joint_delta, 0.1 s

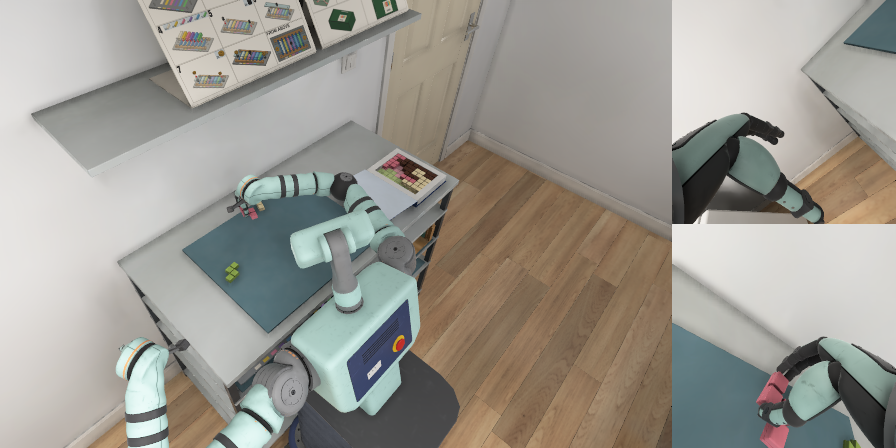R joints 103 45 -67 84 90 -108 113, 670 -107 81, 4 -1 -100, 95 -32 4, 40, tips 13 13 104, 18 65 105, 3 65 106. L joints -28 84 89 129 138 -117 74, 338 420 196, 0 0 -100, -100 -10 0, 81, tips 13 10 103, 18 -89 104, 3 -90 105. Torso joints 135. Base. Camera -234 442 1134, 44 -51 -74, -73 -68 3

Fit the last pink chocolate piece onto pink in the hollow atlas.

R488568492546524466555485t500504499i500497500m500498499 B500500500
